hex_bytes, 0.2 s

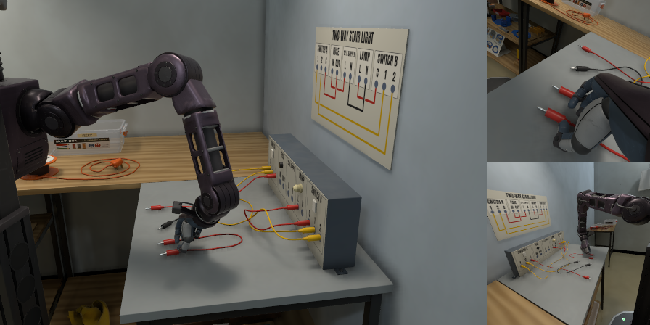R -151 492 826, -35 93 -12, -31 0 95, 12, tips 15 22 91, 15 57 92, 6 36 62, -8 33 55, -18 33 50. Base. Camera 1309, 0 32 95, 100 0 0

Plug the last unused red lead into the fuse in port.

80380489080C80B809E738008428008007BF800800800800800800800800800800800800800
